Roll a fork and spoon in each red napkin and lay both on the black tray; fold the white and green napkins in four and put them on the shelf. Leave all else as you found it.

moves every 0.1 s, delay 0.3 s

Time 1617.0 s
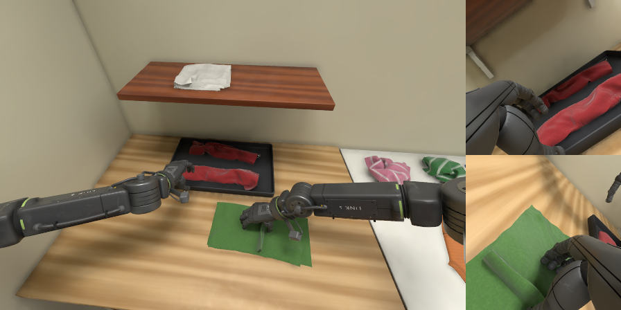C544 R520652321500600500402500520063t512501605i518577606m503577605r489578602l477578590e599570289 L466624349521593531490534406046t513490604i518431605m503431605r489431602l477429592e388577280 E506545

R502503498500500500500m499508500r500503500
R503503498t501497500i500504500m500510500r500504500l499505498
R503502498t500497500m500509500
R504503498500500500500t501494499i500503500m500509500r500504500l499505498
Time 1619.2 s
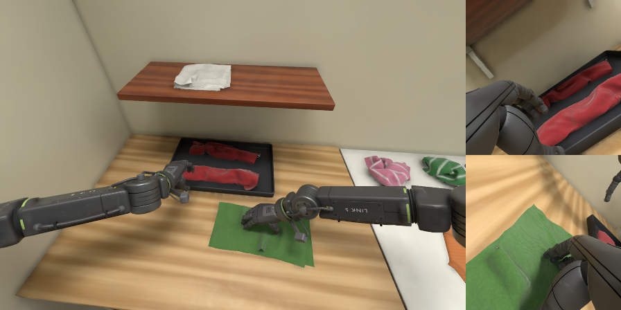C544 R523652321498600501402498520080t513490603i518589604m504590605r489590602l476588586e602571286 L466624349521593531490534406046t513490604i518431605m503431605r489431602l477429592e388577280 E506545

Rt500505501
hold
Rt500503500
R501504499t500502500
hold
R501503499m500496501
R501500499
R501497499
R501495499
R501494499500500499500t499502500i500499500m500496500r500499500l500499501
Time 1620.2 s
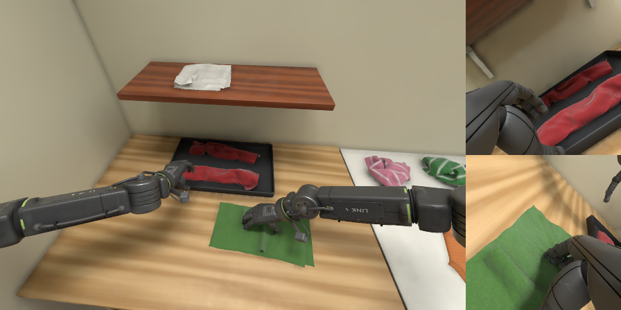C544 R523652321497600501402497519080t513491603i518589604m503589605r489590602l476588586e602571286 L466624349521593531490534406046t513490604i518431605m503431605r489431602l477429592e388577280 E506545

R501495499t499499501m500501499
R501497498t499500502i500498501m500500499r500496500l500498501
Rt500500501r500497500
R501499499499500499500t500503501i500496501m500501500r500497500l500498501
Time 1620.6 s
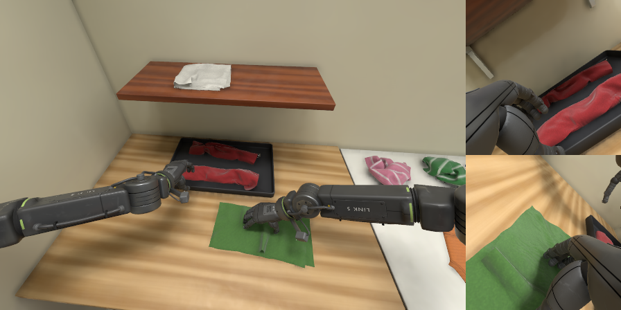C544 R523651321498600501402498519080t513493603i518588605m504585606r489589602l476587586e603570286 L466624349521593531490534406046t513490604i518431605m503431605r489431602l477429592e388577279 E506545

R501500499t500511502i500494501m500499500r500497500l500497502
Rt500499500i500499500r500499500l501500500
Rt500502500i500497500m500495500r500496500l500499501
Rt500500499i500497500m500495500r500496500l501496502
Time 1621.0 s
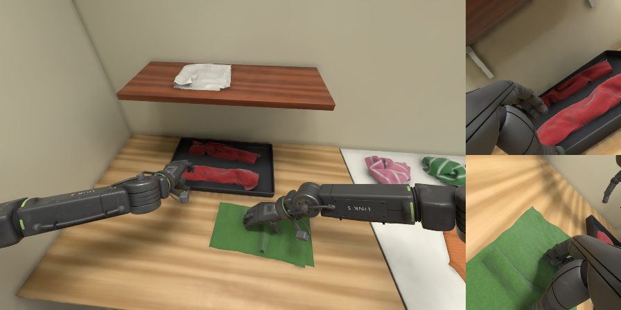C544 R523650320499600500402499519076t513496605i518583606m504586605r489585602l476585587e602569286 L466624349521593531490534406046t513490604i518431605m503431605r489431602l477429592e388577279 E506545

Ri500496500m500495500r500496500l500496502
R501499499t500501499m500497500r500497500
R501499499500500499500t500501499
Rt500505501i500497500m500498500
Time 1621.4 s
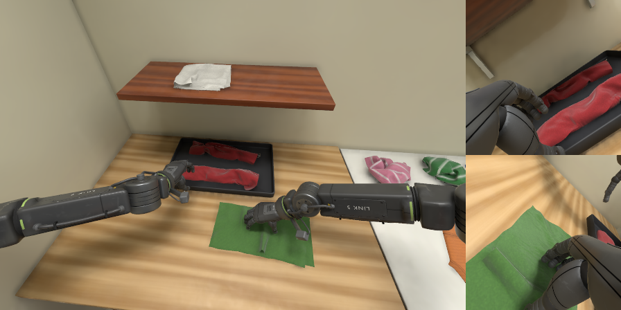C544 R523650320499600499402499519070t513498606i518580606m504581605r489581602l477582589e602569286 L466624349521593531490534406046t513490604i518431605m503431605r489431602l477429592e388577279 E506545

Rt500501500i500500499m500499500
Rt500508500i500497500m500498500
Rt500499499i500501500m500501500
R500501498i500501500m500501500
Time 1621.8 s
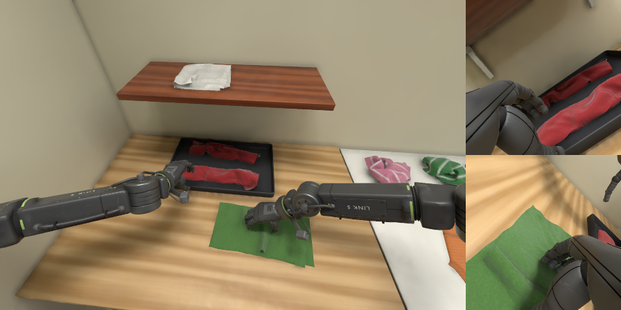C544 R524650320500600499402500519064t513501605i518578606m504578605r489579602l477580590e602569286 L466624349521593531490534406046t513490604i518431605m503431605r489431602l477429592e388577279 E506545

R500504498
R500506498501500500500
R500507499
R499507499t500499500
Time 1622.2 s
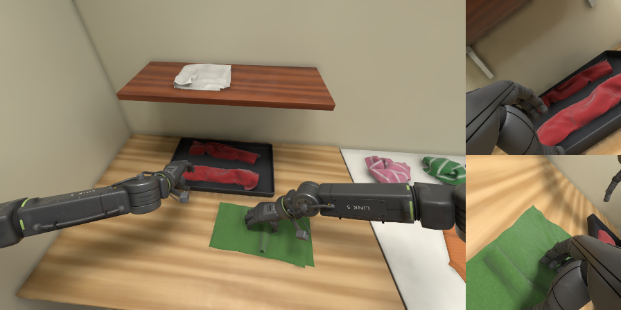C544 R524651320500600499402500519064t513502604i518578605m504579605r489579602l477580590e602569286 L466624349521593531490534406046t513490604i518431605m503431605r489431602l477429592e388577279 E506545

hold
hold
R501504499
hold
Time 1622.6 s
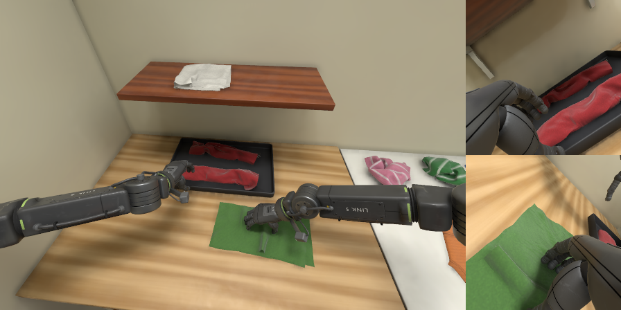C544 R523652321499600501402499519065t513500604i518578605m504578605r489579602l477580590e602570287 L466624349521593532490534406046t513490604i518431605m503431605r489431602l477429592e388577280 E506545

R501503498m499502501
Ri500501500
Rm499503501
R501503499t500501501
Rm500503502
hold
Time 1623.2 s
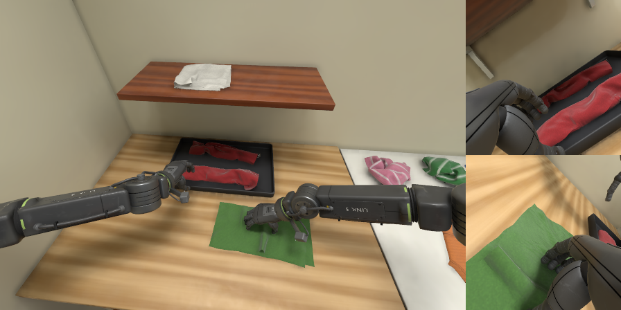C544 R523652321499600501402499519066t512500604i517579605m503578605r489579602l477580590e602570287 L466625349521593531490534406046t513490604i518431605m503431605r489431602l477429592e388577280 E506545

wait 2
Rt500499500i500499500m500501500r500498500l500498501
Rt500510501i500493501m500497500r500493500l500494502
R501503499t501525499i500485500m500493499
R501503499499500499500t502539494i500479499m500489499
R501503498499500499500t503537493i500482498m500489499r500497500l500498500
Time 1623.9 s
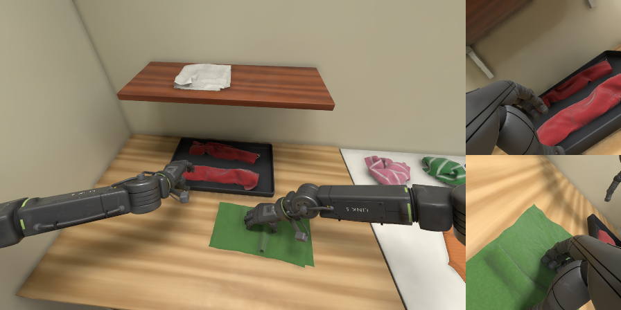C544 R523652321499600501402499519065t513500605i518579605m503578606r489579602l477580590e602570287 L466624349521593531490534406046t513490604i518431605m503431605r489431602l477429592e388577280 E506545

Rt503531488i500480495m500483498r500493500l500493500
R501502498t502514493i500486497r500493500l500493500
R501501498500500499500t499494501i500499500m500497500r500497500l500497500
Rt498480506i500507501m500504501r500497500l500498500
